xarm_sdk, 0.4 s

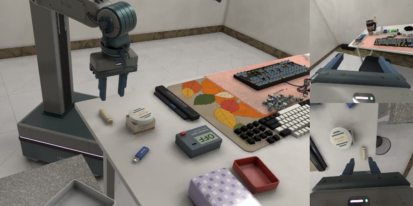R 460 -651 842, -9 10 -99, -70 -71 -1, 43. L 696 246 974, 93 -23 -29, -32 -90 -29, 110. Camera 706 -1292 1241, -16 84 -52, 97 24 8
right.set_servo_cartesian([460.5, -650.8, 842.3, -179.5, 7.5, -44.4])
right.set_gripper_position(329)
left.set_servo_cartesian([695.6, 245.8, 973.9, -135.2, -65.6, -61.6])
left.set_gripper_position(850)

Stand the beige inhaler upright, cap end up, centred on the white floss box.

right.set_servo_cartesian([445.2, -651.0, 827.6, -180.2, 12.2, -45.1])
left.set_servo_cartesian([695.7, 245.8, 973.9, -135.1, -65.7, -61.7])
